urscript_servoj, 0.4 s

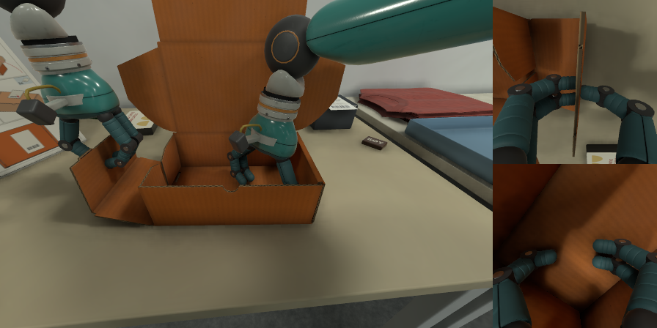R joints 82 33 -82 80 87 -68 16, 472 -20 5, -7 17 -98, 69 72 7, 42, tips 0 -31 129, 12 29 130, -12 29 130. L joints 65 58 -56 99 77 -87 -38, 472 224 67, 0 -5 -100, -1 100 -5, 0, tips 0 14 129, 12 -2 130, -12 -2 130. Torso joints 471. Base. Head 0 35. Camera 195 0 259, 82 0 -57, 0 -100 0
servoj([1.4370, 0.5768, -1.4269, 1.3994, 1.5266, -1.1808, 0.2776]) # right
rq_move(169) # right
set_thumb([0.000, -0.031, 0.129]) # right
set_index([0.012, 0.029, 0.130]) # right
set_middle([-0.012, 0.029, 0.130]) # right
servoj([1.1310, 1.0125, -0.9698, 1.7334, 1.3449, -1.5182, -0.6590]) # left
rq_move(255) # left
set_thumb([0.000, 0.014, 0.129]) # left
set_index([0.012, -0.002, 0.130]) # left
set_middle([-0.012, -0.002, 0.130]) # left
set_torso([0.471])
set_base([0.000, 0.000, 0.0000])
set_head([0.0009, 0.6091])

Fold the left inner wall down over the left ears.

servoj([1.4205, 0.5799, -1.4303, 1.4015, 1.5108, -1.1514, 0.2717]) # right
rq_move(163) # right
set_thumb([0.000, -0.033, 0.134]) # right
set_middle([-0.012, 0.030, 0.131]) # right
servoj([1.2538, 0.9231, -1.0034, 1.7448, 1.3284, -1.6596, -0.5400]) # left
set_thumb([0.000, 0.005, 0.124]) # left
set_index([0.012, 0.006, 0.126]) # left
set_middle([-0.012, 0.005, 0.126]) # left
set_torso([0.470])
set_base([0.000, 0.000, 0.0001])
